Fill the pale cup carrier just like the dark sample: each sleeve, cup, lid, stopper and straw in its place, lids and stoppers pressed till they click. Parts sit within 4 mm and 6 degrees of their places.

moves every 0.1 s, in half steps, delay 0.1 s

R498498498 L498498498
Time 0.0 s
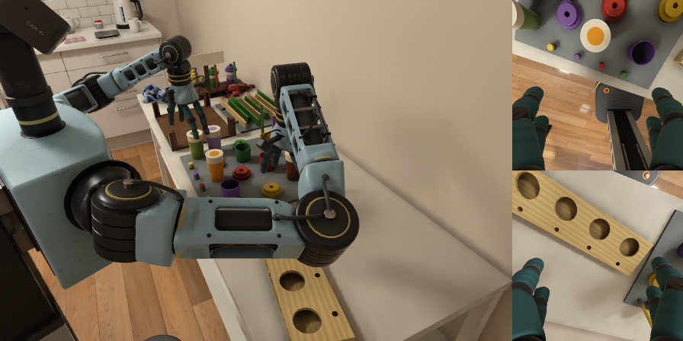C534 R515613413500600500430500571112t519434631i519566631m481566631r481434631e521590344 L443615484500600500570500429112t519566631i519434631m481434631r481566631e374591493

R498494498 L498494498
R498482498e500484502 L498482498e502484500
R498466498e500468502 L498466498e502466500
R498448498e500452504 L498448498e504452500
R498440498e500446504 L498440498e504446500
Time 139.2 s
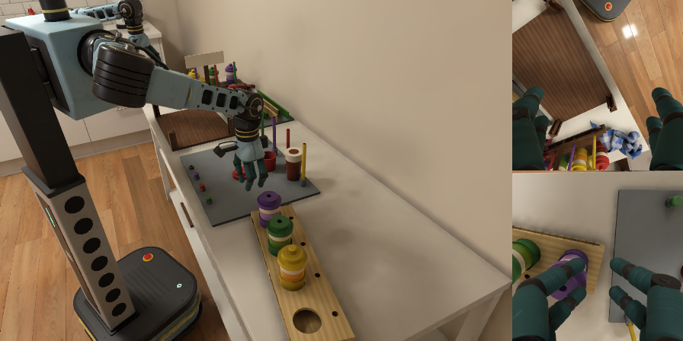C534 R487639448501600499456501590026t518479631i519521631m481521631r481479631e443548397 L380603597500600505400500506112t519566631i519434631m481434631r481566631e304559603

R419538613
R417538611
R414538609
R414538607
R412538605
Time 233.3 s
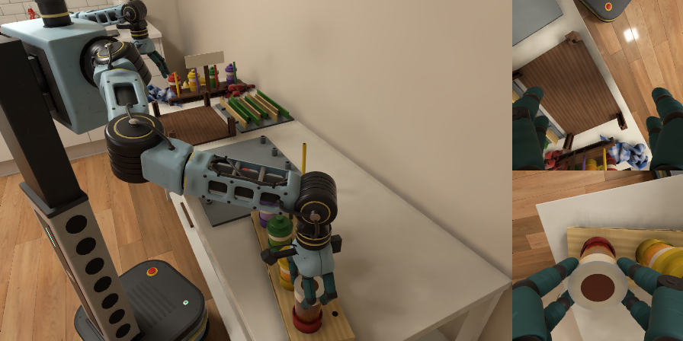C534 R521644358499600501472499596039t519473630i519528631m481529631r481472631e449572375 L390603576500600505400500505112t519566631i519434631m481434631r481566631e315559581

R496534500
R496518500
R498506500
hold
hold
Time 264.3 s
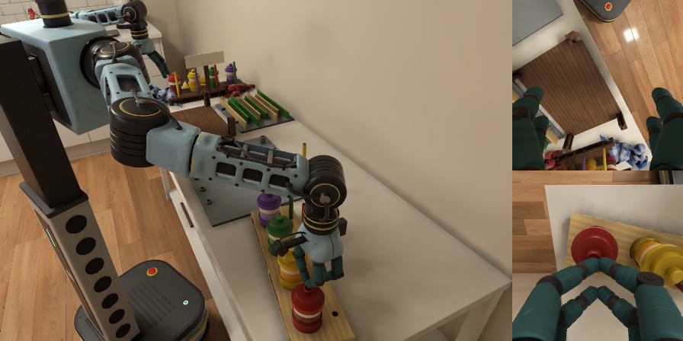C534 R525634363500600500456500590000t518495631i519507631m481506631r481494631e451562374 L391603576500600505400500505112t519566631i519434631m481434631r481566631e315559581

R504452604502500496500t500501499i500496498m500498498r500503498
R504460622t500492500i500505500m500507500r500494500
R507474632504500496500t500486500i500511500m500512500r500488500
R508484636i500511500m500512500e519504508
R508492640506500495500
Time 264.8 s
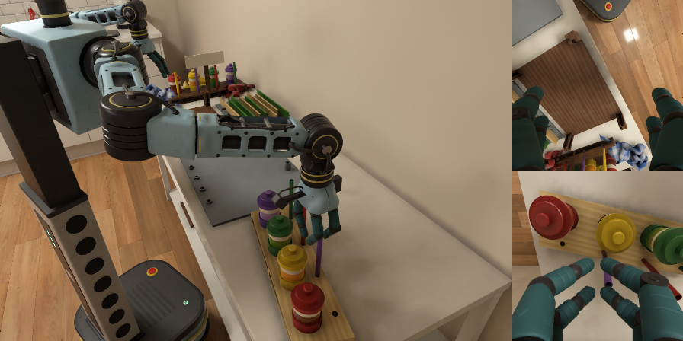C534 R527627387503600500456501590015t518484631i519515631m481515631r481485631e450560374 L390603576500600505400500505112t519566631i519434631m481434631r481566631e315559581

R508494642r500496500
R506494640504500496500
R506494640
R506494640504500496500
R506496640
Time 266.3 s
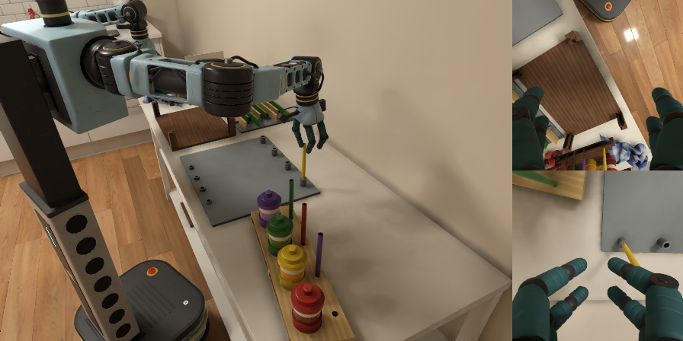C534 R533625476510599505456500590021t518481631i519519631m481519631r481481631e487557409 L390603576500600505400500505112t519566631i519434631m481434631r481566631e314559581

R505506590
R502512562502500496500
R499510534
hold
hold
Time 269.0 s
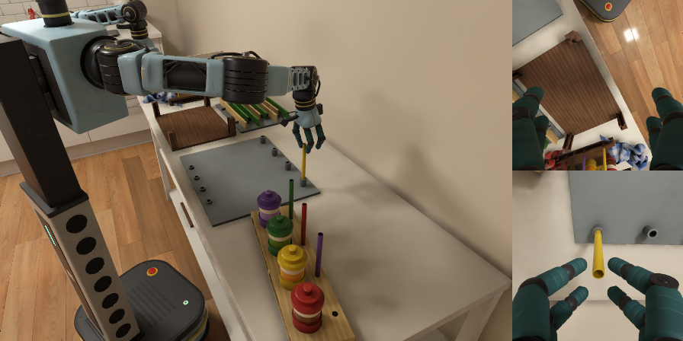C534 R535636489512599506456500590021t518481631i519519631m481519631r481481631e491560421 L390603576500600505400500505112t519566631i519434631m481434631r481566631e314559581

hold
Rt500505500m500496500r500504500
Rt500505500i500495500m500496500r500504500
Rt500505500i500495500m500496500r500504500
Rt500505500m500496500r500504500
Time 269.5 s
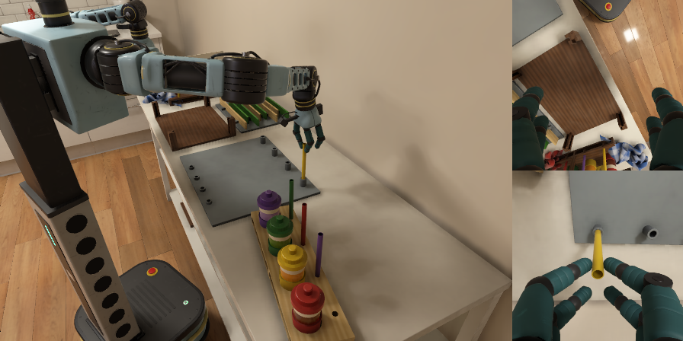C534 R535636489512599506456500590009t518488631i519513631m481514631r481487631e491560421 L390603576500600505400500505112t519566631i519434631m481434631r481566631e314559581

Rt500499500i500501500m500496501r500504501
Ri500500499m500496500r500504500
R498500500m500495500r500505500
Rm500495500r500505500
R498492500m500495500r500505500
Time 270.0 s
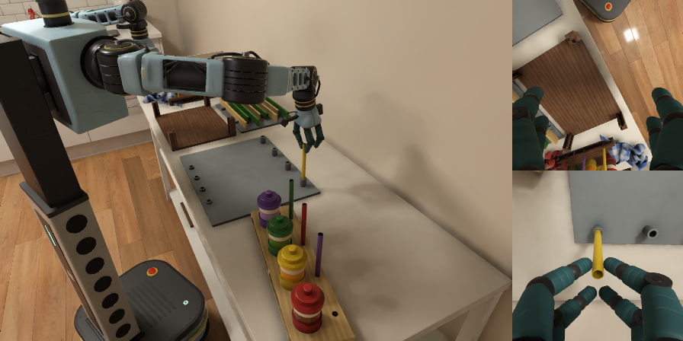C534 R535636489512599506456500590011t518487631i519514631m481508631r481493631e491560422 L390603576500600505400500505112t519566631i519434631m481434631r481566631e314559581

R498478498t500504498i500495498m500497498r500503498
R498464498t500508497i500490496m500492495r500508495
R498456498t500510496i500486494m500488493r500512493
R498452500i500486495
R498452500m500489495
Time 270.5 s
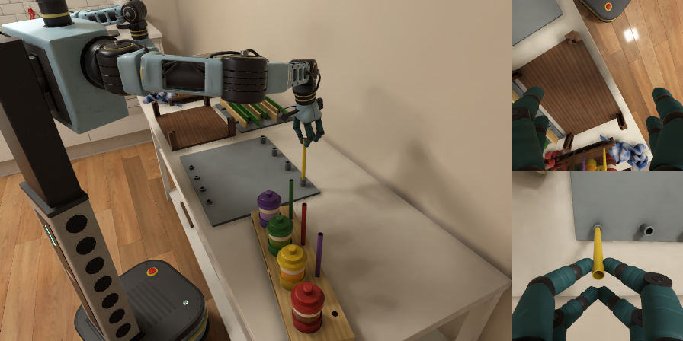C534 R535630489513599506456500590007t518489630i519512630m481506630r481494630e491558420 L390603576500600505400500505112t519566631i519434631m481434631r481566631e314559581

R498462498
hold
hold
R498496500
hold
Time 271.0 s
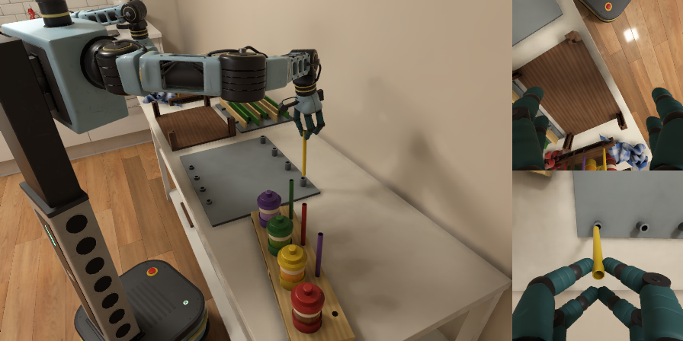C534 R535625489512599506456500590007t518489630i519512631m481506630r481494630e491557419 L390603576500600505400500505112t519566631i519434631m481434631r481566631e314559581

hold
R501480486
R505460471
R511440449
R515434430
R521448405
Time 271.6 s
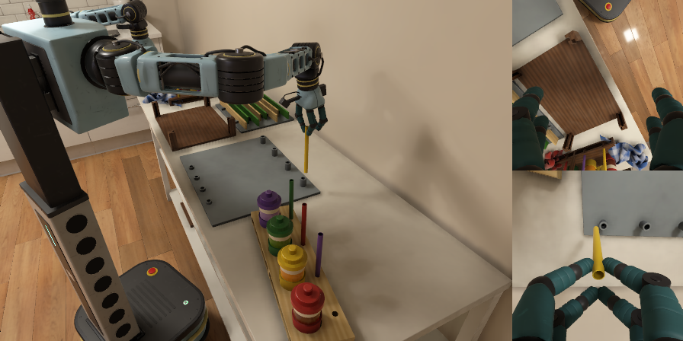C534 R536617482513599506456500590007t518489630i519512631m481506630r481494630e489556413 L390603576500600505400500505112t519566631i519434631m481434631r481566631e314559581

R523470387500500500500
R525486371
R524494363500500500500
R522498359
R518498360500500500500
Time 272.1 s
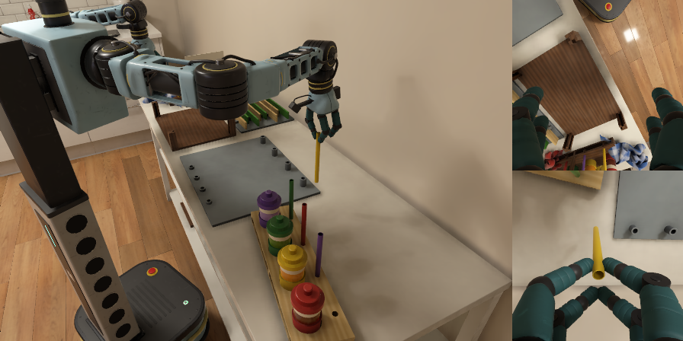C534 R542613456513599507456499590007t518489630i519512631m481506630r481494630e480557398 L390603576500600505400500505112t519566631i519434631m481434631r481566631e314559581

R514500360e452516440 Le502500498
R512500358500500500500e451516449
R508500359e453518452 Le502506498
R506498359e454514458
R502500357500500500500
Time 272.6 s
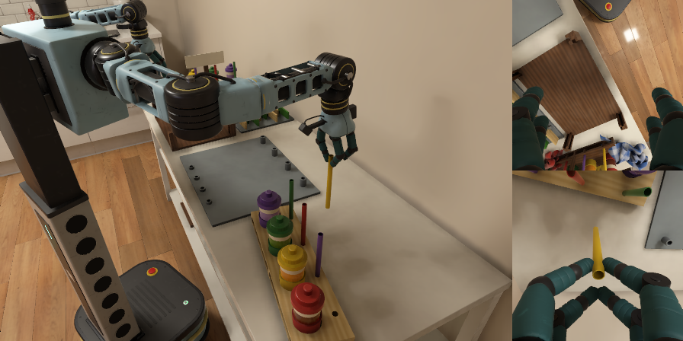C534 R545613426513599508456498590007t518489630i519512631m481506630r481494630e470560386 L390603576500600505400500505112t519566631i519434631m481434631r481566631e315559581

R498500358
R496498358
R492498358500502500500
R490498358
R486498359
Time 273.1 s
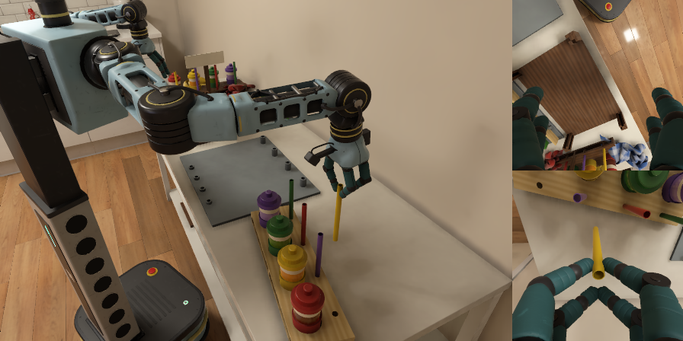C534 R545613399512599509456497590007t518489630i519512631m481506630r481494630e463561381 L390603576500600505400500505112t519566631i519434631m481434631r481566631e315559581

R482500361e479508488
R480502363
R480514379
R482526399500500500500
R487536431
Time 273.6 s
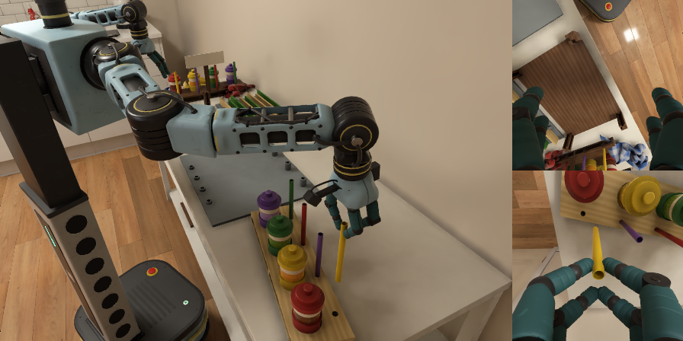C534 R541616369512599510456496590007t518489630i519512631m481506630r481494630e459563379 L390603576500600505400500505112t519566631i519434631m481434631r481566631e315559581

R492536457
R494526479t500507498i500486494
hold
hold
hold
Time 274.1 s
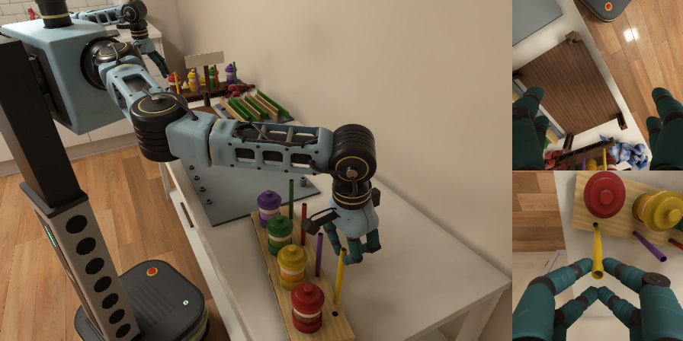C534 R540621363512599510456496590007t518489631i519512631m481506630r481494630e460563379 L390603576500600505400500505112t519566631i519434631m481434631r481566631e315559581

hold
hold
R500510498
R500522496
R500534496
R500536496
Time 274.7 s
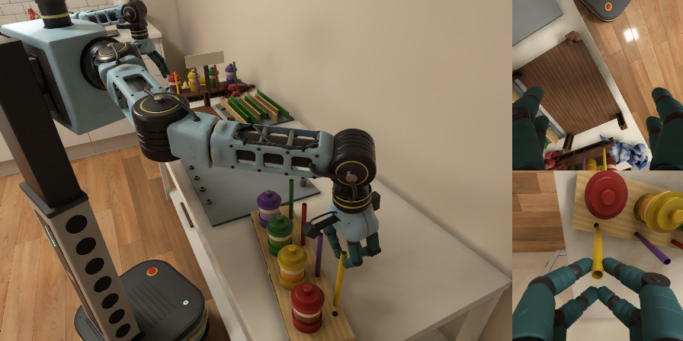C534 R540624363512599510456497590007t518489631i519512631m481506630r481494630e461564380 L390603576500600505400500505112t519566631i519434631m481434631r481566631e315559581

R498532496
R498526498
R498522498
R498520500
hold
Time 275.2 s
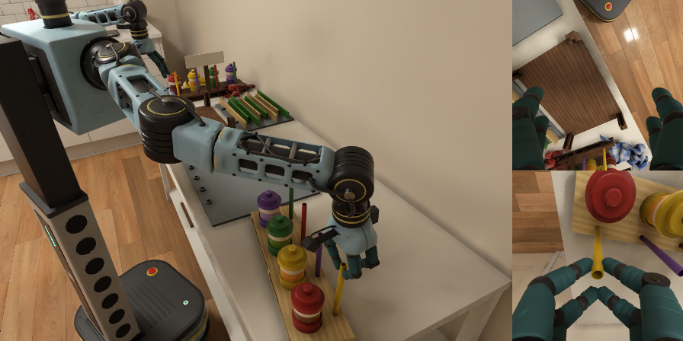C534 R541631362512599510456497590007t518489631i519512631m481506630r481494630e462565381 L390603576500600505400500505112t519566631i519434631m481434631r481566631e315559581

hold
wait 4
R496498500
hold
hold
hold
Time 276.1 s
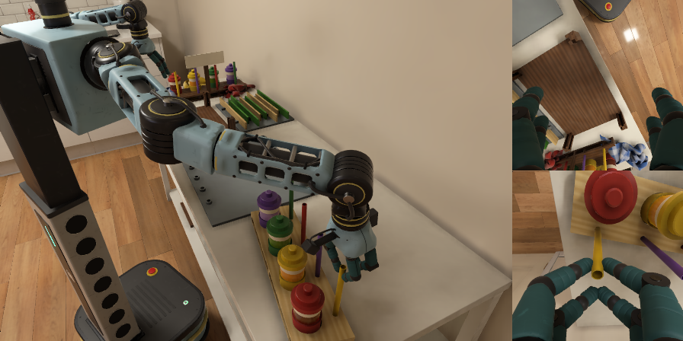C534 R540632363512599509456497590007t518489631i519512631m481506630r481494630e462566380 L390603576500600505400500505112t519566631i519434631m481434631r481566631e315559581

R496510500
R496522500
R498528500
R498524498t500506497i500490495m500492496r500508496
R498514498t500502499i500497499m500497499r500503499
Rt500499500i500501500m500501500r500499500
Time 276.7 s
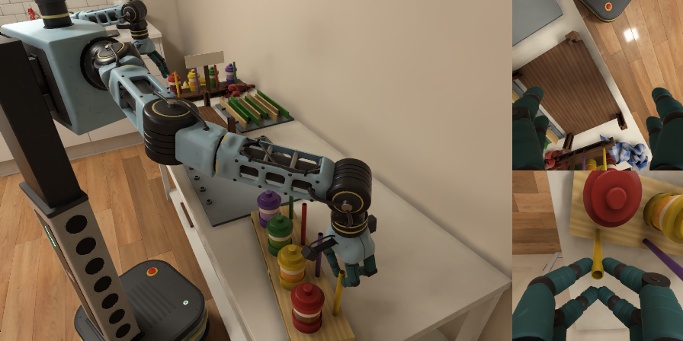C534 R540636363512599510456497590007t518488631i519512631m481506630r481494630e463567381 L390603576500600505400500505112t519566631i519434631m481434631r481566631e315559581

Rt500497500i500503500m500503500r500497500
Rt500495500i500505500m500505500r500495500
Rt500494500i500506500m500508500r500492500
Rt500497500i500503500m500508500r500492500
Rm500506501r500494501
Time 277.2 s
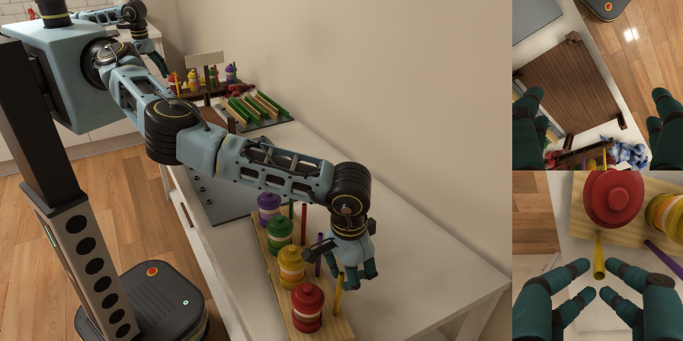C534 R540637362512599510456497590019t518483631i519517631m481512630r481488630e463567381 L390603576500600505400500505112t519566631i519434631m481434631r481566631e315559581

R496494500t500497500i500503500m500507501r500493501
R496478500
R496456500m500504500r500496500
R496428500
R490410499
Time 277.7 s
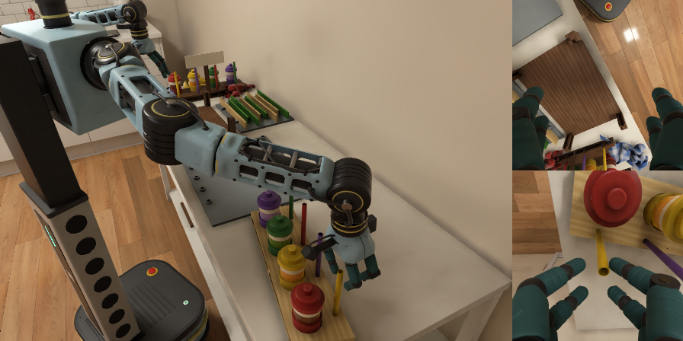C534 R540632363512599509456497590025t518479631i519520631m481520631r481480631e461565380 L390603576500600505400500505112t519566631i519434631m481434631r481566631e315559581

R475408494
R457416490
R440428484
R430438483e433500471
R436452484
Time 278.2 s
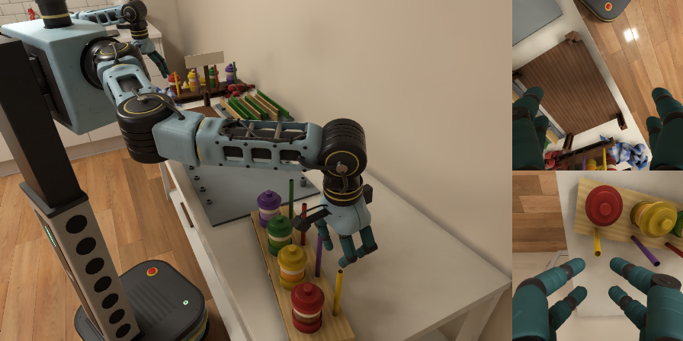C534 R534615361512599509456497590026t518479631i519521631m481521631r481480631e451562374 L390603576500600505400500505112t519566631i519434631m481434631r481566631e315559581

R449464489
R469480495
hold
R494496499
hold
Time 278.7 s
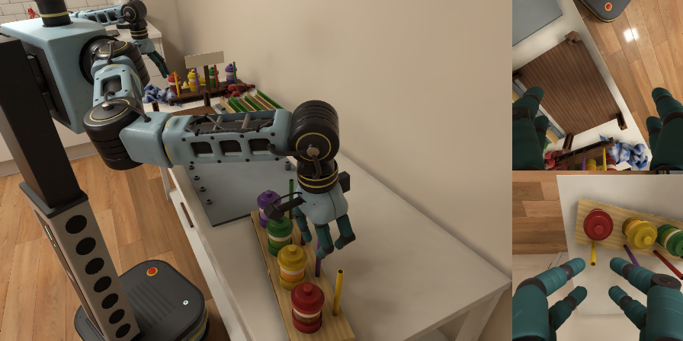C534 R526610359512599509456497590026t518479631i519521631m481521631r481480631e445562372 L390603576500600505400500505112t519566631i519434631m481434631r481566631e315559581

hold
hold
R496520502494500505500t500505500i500495500m500495500r500505500
R494542505491500511500
R495564507487500515500t500505500m500495500r500505500
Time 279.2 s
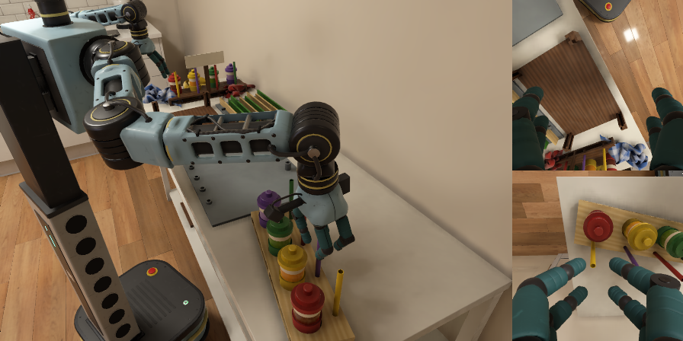C534 R526611359511599508456497590022t518481631i519519631m481519631r481481631e445562372 L390603576500600505400500505112t519566631i519434631m481434631r481566631e315559581

R493572507488500517500t500505500i500495500m500495500r500505500
R495576507489500513500t500505500i500495500m500495500r500505500
R494576505493500509500t500505500i500495500m500495500r500505500
R496568502494500505500t500505500i500495500m500495500r500505500
R496556500t500505500i500495500m500495500r500505500
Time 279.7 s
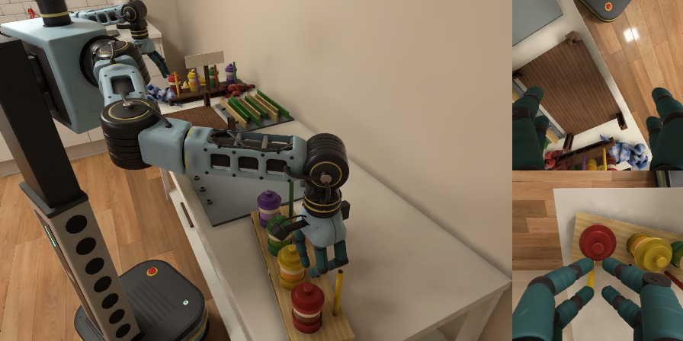C534 R525629360500600500456500590006t518490631i519511631m481511631r481489631e450564374 L390603576500600505400500505112t519566631i519434631m481434631r481566631e315559581

R496534500t500505500i500495500m500495500r500505500
Rt500505500i500495500m500495500r500505500
Rt500501500i500499500m500499500r500501500
Rt500505498i500494497m500494497r500506497
Rt500508496i500488494m500488494r500512494
Rt500510495i500486493m500486493r500514493
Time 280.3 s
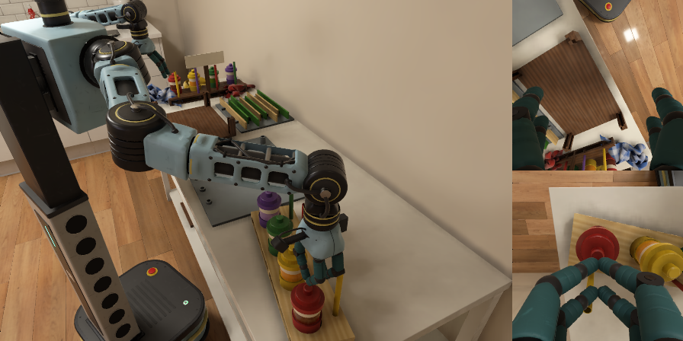C534 R525633360500600500456500590000t518495631i519507631m481506631r481494631e450565375 L390603576500600505400500505112t519566631i519434631m481434631r481566631e315559581

R498502498t500509496
R496510498m500487494r500513494
R496516498
R496516500
R498514500
R498512500
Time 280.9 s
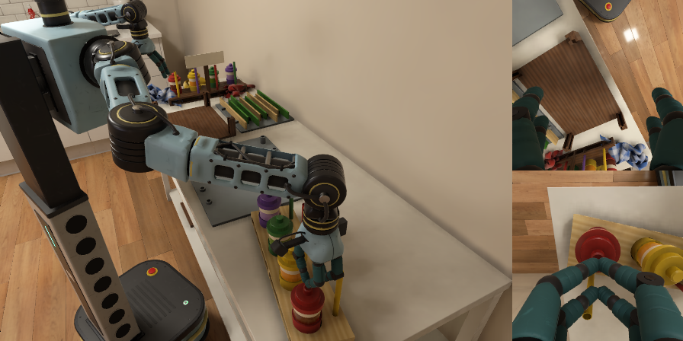C534 R525636360500600500456500590000t518496631i519507631m481506631r481495631e451566375 L390603576500600505400500505112t519566631i519434631m481434631r481566631e315559581

R498512500
R498512500
R498512500t500506497i500489495m500490495r500510495
Rt500505498i500491497m500492497r500508497
hold
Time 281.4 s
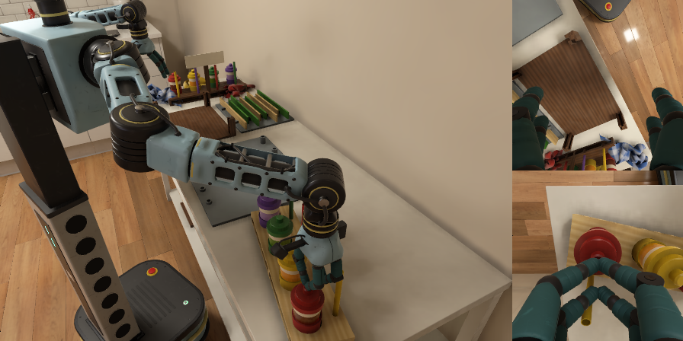C534 R524637360500600499456501590000t518496630i519507631m481506631r481494631e452566375 L390603576501600505400500505112t519566631i519434631m481434631r481566631e315559581

R500512498502500500500
hold
hold
R498500498
R498486498
R498466498m500491496r500509496
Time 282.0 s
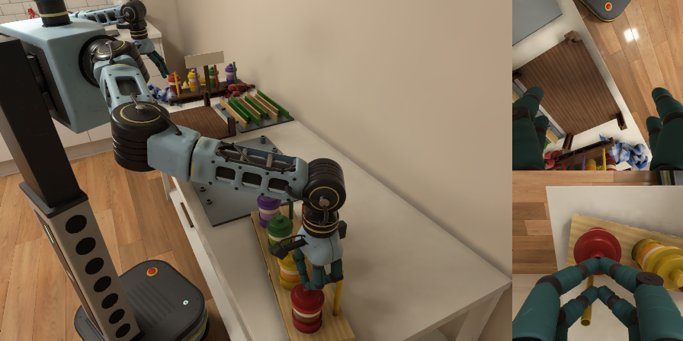C534 R524637360500600499456500590000t518495631i519507631m481506631r481494631e451566375 L390603576500600505400500505112t519566631i519434631m481434631r481566631e315559581

R498444498i500491496
R496422500t500500498i500497497m500497497r500503497
R496408500t500490500i500508499m500508499r500492499e491486495
R496402500t500483500i500515500m500516500r500484500e493482495
R498406500t500484501i500516501m500516501r500484501e500484498
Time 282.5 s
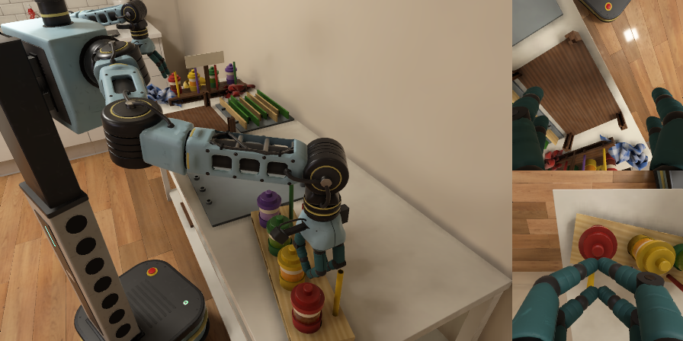C534 R525624360500600500456500590003t518490630i519509630m481509630r481491630e449563374 L390603576500600505400500505112t519566631i519434631m481434631r481566631e315559581

R498420500i500511501e502484500
R498436500e500482500
R496462500t500499500e500486500
R496480500e500494500
Re504502502
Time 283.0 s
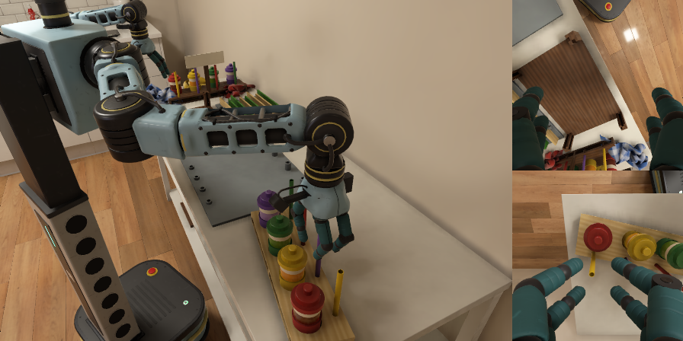C534 R524610360500600500456500590030t518477631i519523631m481523631r481477631e449560373 L390603576500600505400500505112t519566631i519434631m481434631r481566631e315560581

hold
hold
hold
hold
hold
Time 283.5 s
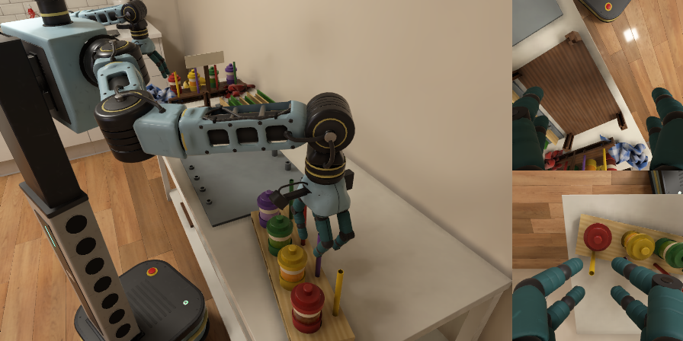C534 R525610360500600500456500590030t518477631i519523631m481523631r481477631e449560374 L390603576500600505400500505112t519566631i519434631m481434631r481566631e315559581

hold
hold
hold
hold
hold
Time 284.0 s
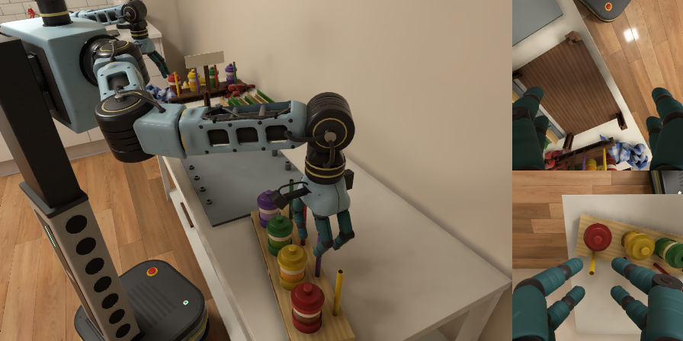C534 R525610360500600500456500590030t518477631i519523631m481523631r481477631e449560374 L390603576500600505400500505112t519566631i519434631m481434631r481566631e315559581

hold
hold
hold
hold
hold
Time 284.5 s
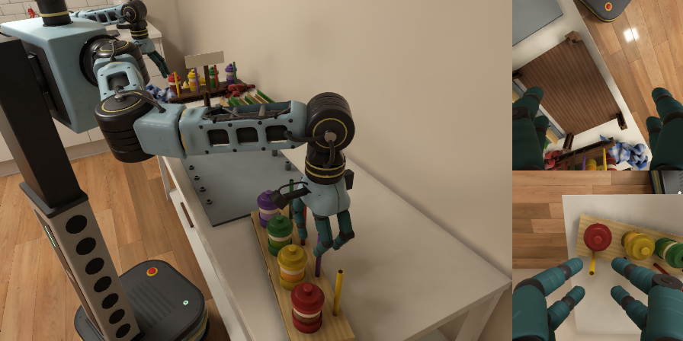C534 R525610360500600500456500590030t518477631i519523631m481523631r481477631e449560374 L390603576500600505400500505112t519566631i519434631m481434631r481566631e315559581

done
